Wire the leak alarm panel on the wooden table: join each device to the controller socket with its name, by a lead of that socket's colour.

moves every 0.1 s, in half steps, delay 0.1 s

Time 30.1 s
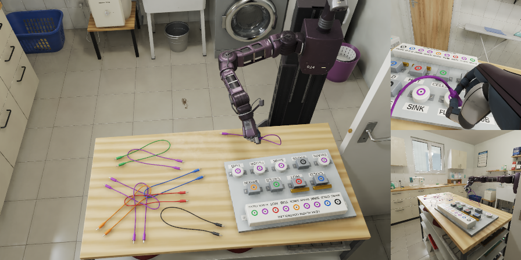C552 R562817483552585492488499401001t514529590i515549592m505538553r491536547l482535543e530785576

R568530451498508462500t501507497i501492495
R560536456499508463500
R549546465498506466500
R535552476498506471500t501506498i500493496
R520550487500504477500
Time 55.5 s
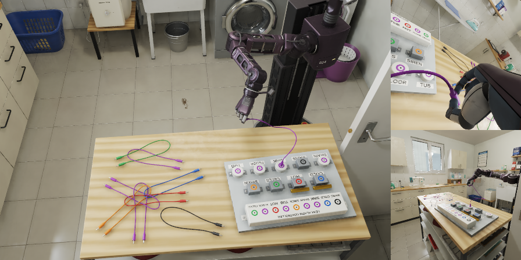C552 R545801499494600496453493412002t514528590i516548592m505538553r492536547l482535542e539766586

R578510410484506474500t503516491i502485490
R577510411484506474500
R578508412484504474500
R578508412483504475500
R578508412483506475500
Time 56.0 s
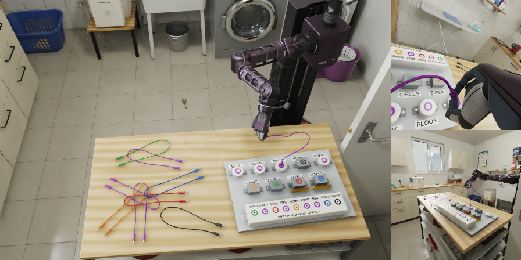C552 R564803476515597483447494415002t514528590i516548592m505538553r492536547l482535542e544777565

R578510412484506474500
R578510412484506474500
R576510413484506474500
R578508412483506475500
R578508412482506474500
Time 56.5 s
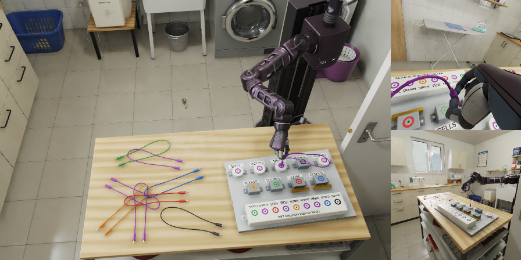C552 R584806453534589470442495419002t514528590i516548592m505538553r492536547l482535542e556787546

R578508412482506474500e572524442
R576510413484506474500e579518445
R570518419484506474500e578518452
R564528428483506475500
R548540445485506479500
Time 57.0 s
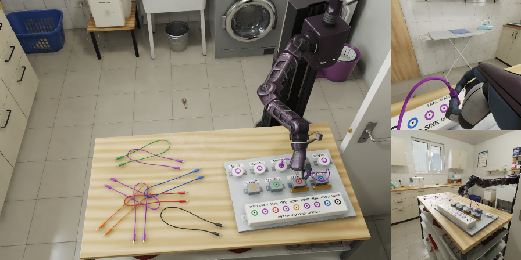C552 R603809431551575458437499422002t514528590i516548592m505538553r492536547l482535542e575793531

R533552461487506482500
R516562481490504487500
R506568494493504493500
R501560502497502495500t503514492i502487491
R501548502t502509496i501491495r500501500
